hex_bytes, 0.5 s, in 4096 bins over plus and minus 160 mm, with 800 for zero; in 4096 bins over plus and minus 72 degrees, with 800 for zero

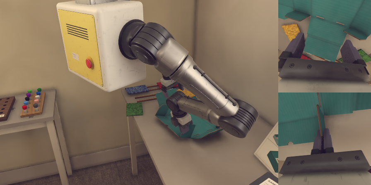R 178 698 999, 23 96 12, 45 0 -90, 3. L 159 623 1261, 24 96 12, -86 27 -43, 90. Base. Camera 1565, -3 44 90, 100 6 0

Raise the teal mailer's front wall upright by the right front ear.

8D880080E7FA674805FF18008008008008008000AC800800800
